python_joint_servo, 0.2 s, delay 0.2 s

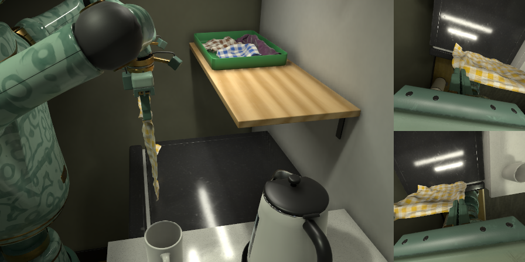R joints 121 13 -104 105 -95 91 60, 379 -1 311, 4 1 -100, -1 -100 -1, 2. L joints 121 51 -108 125 133 -99 -79, 376 205 294, 5 0 -100, 0 -100 0, 2. Torso joints 407. Base. Camera 348 -768 679, 18 86 -48, 98 -21 -1
right.servo_j([2.116, 0.228, -1.812, 1.838, -1.657, 1.586, 1.052])
right.gripper.move(0.002)
left.servo_j([2.120, 0.886, -1.892, 2.186, 2.329, -1.725, -1.377])
left.gripper.move(0.002)
torso.move(0.407)
base.move(0.000, 0.000, 0.000)

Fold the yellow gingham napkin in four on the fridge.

right.servo_j([2.116, 0.227, -1.813, 1.837, -1.656, 1.587, 1.050])
right.gripper.move(0.000)
left.gripper.move(0.001)
